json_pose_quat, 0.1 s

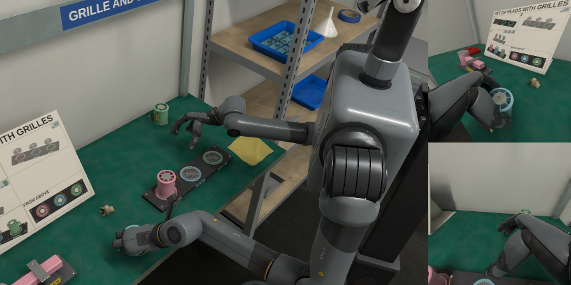R 530 -227 115, 34 45 -82, 80 -60 0, 82, tips 17 -3 123, 28 96 125, 6 96 124, -13 40 66. L 536 169 54, 29 -45 -84, -84 -54 0, 52, tips 17 -14 124, 27 -81 125, 6 -85 125, -13 -40 67. Camera 221 815 1042, 14 -75 -65, -96 -27 10
{"right": {"position": [0.530, -0.227, 0.115], "rotation": [0.133, -0.853, -0.429, -0.265], "gripper": 0.082, "thumb": [0.017, -0.003, 0.123], "index": [0.028, 0.096, 0.125], "middle": [0.006, 0.096, 0.124], "ring": [-0.013, 0.040, 0.066]}, "left": {"position": [0.536, 0.169, 0.054], "rotation": [0.132, 0.844, -0.458, 0.245], "gripper": 0.052, "thumb": [0.017, -0.014, 0.124], "index": [0.027, -0.081, 0.125], "middle": [0.006, -0.085, 0.125], "ring": [-0.013, -0.040, 0.067]}}

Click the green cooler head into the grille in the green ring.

{"right": {"thumb": [0.017, -0.004, 0.124], "middle": [0.006, 0.096, 0.125]}, "left": {"gripper": 0.033, "thumb": [0.019, -0.039, 0.118], "index": [0.026, -0.067, 0.123], "middle": [0.006, -0.071, 0.122], "ring": [-0.013, -0.040, 0.064]}}
